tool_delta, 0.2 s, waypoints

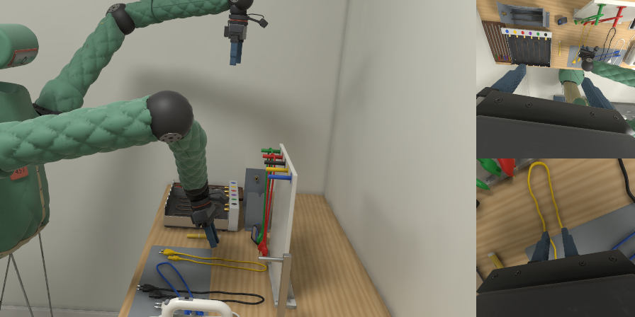R -23 685 1584, 37 92 -8, -17 -1 -98, 25. L 1 119 1827, 0 100 0, -13 0 -99, 110. Camera 760, 2 25 97, 100 -8 0

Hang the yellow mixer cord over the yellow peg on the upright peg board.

R545476526507497487500 L500500500500500500500
